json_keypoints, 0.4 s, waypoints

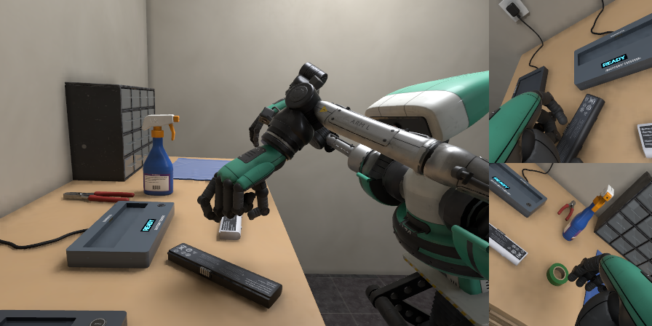R 489 -190 155, 1 1 -100, 100 1 1, 74, tips 15 2 125, 21 91 125, 4 92 125, -12 92 122, -27 94 108. L 598 179 76, 4 -4 -100, -93 -36 -2, 30, tips 15 -16 110, 16 -77 109, 6 -44 74, -10 -40 66, -22 -39 59. Camera 611 629 278, -5 -97 -22, -100 5 5
{"right": {"points": [488.1, -191.5, 275.2, 442.2, -190.7, 154.7, 536.6, -189.3, 155.7], "thumb": [15.0, 2.2, 124.7], "index": [20.8, 91.3, 125.3], "middle": [3.9, 91.8, 125.3], "ring": [-12.5, 92.1, 121.7], "little": [-27.3, 93.6, 107.6]}, "left": {"points": [593.5, 183.3, 195.5, 574.7, 169.8, 75.2, 621.0, 187.4, 76.2], "thumb": [15.4, -15.9, 109.6], "index": [15.8, -77.3, 108.9], "middle": [6.2, -43.7, 74.2], "ring": [-9.9, -40.0, 65.6], "little": [-21.7, -39.1, 59.4]}}

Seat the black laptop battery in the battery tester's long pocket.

{"right": {"points": [468.4, -210.6, 298.8, 421.6, -211.3, 178.6, 516.1, -211.0, 179.0], "thumb": [15.1, 1.9, 124.9], "index": [20.7, 91.1, 125.4], "middle": [4.3, 91.7, 125.3], "ring": [-12.5, 92.0, 121.7], "little": [-27.2, 93.6, 107.8]}, "left": {"points": [612.6, 207.3, 180.9, 599.3, 192.0, 59.8, 636.6, 228.1, 62.3], "thumb": [15.4, -14.7, 108.1], "index": [15.5, -79.0, 108.3], "middle": [6.2, -43.7, 74.4], "ring": [-10.0, -40.2, 65.2], "little": [-21.1, -39.6, 58.9]}}
